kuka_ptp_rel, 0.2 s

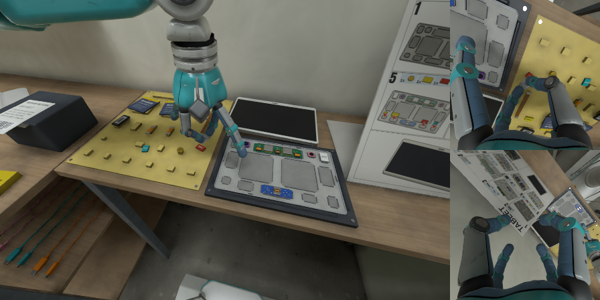R joints 117 52 -84 98 110 -102 -23, 442 -182 382, 10 -26 -96, 1 97 -26, 60, tips 0 -37 123, 36 0 123, 0 36 123, -36 0 123. L joints 58 34 -65 106 65 -93 53, 390 113 45, 0 0 -100, -91 42 0, 10, tips 0 11 122, 87 0 116, 0 -12 122, -87 0 116. Torso joints 428. Base. Head 13 46. Camera 156 18 258, 68 16 -72, 22 -97 0

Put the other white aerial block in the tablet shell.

R: GRIP(59.7)
L: PTP_REL {A1 0.81, A2 -4.03, A3 0.57, A4 -4.05, A5 -1.20, A6 -0.91, A7 7.00}
L: GRIP(0.0)
